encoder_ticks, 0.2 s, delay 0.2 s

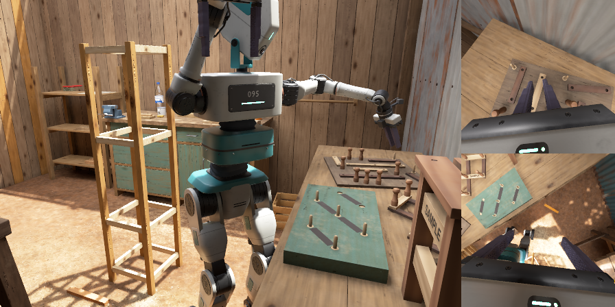R joints 164 -18 147 63 25 111 160, 405 -241 544, 0 0 -100, 0 -100 0, 128. L joints 81 116 -92 90 -109 63 58, 214 795 131, 11 45 -89, 97 -22 1, 26. Torso joints 370. Base. Camera 1126 -659 515, -83 48 -27, 50 87 -1
3919,1842,3719,2764,2335,3313,3866,128,2975,3373,997,3074,802,2767,2707,26,370,0,0,2048

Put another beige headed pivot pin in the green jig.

3919,1842,3719,2764,2335,3314,3866,128,2950,3299,961,2844,809,2752,2801,26,370,0,0,2048
